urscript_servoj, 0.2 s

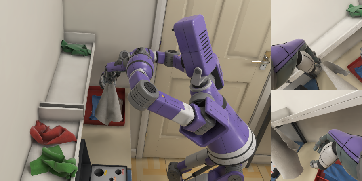R joints 91 56 -63 80 130 -53 -2, 573 -173 226, -28 76 -58, 93 36 2, 32, tips 15 23 124, 24 70 125, 6 70 125, -10 40 66. L joints 152 24 -96 110 70 -86 91, 529 4 402, 21 1 -98, -97 -7 -21, 0, tips 15 -39 125, 25 -48 125, 3 -45 125, -10 -43 56. Torso joints 375. Base. Camera 242 1267 1305, 10 -80 -59, -98 -19 9
servoj([1.5951, 0.9830, -1.0938, 1.3940, 2.2678, -0.9263, -0.0431]) # right
rq_move(171) # right
set_thumb([0.015, 0.023, 0.124]) # right
set_index([0.024, 0.070, 0.125]) # right
set_middle([0.006, 0.070, 0.125]) # right
set_ring([-0.010, 0.040, 0.066]) # right
servoj([2.6566, 0.4221, -1.6766, 1.9280, 1.2270, -1.5069, 1.5870]) # left
rq_move(255) # left
set_thumb([0.015, -0.039, 0.125]) # left
set_index([0.025, -0.048, 0.125]) # left
set_middle([0.003, -0.045, 0.125]) # left
set_ring([-0.010, -0.043, 0.056]) # left
set_torso([0.375])
set_base([0.000, 0.000, 0.0000])

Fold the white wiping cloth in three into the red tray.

servoj([1.5516, 0.9376, -1.0875, 1.3074, 2.3381, -0.9616, -0.1227]) # right
rq_move(170) # right
set_thumb([0.016, 0.023, 0.125]) # right
set_ring([-0.010, 0.040, 0.065]) # right
set_thumb([0.017, -0.059, 0.117]) # left
set_index([0.021, -0.040, 0.121]) # left
set_middle([0.005, -0.039, 0.121]) # left
set_ring([-0.010, -0.042, 0.056]) # left
set_base([0.000, 0.000, 0.0001])
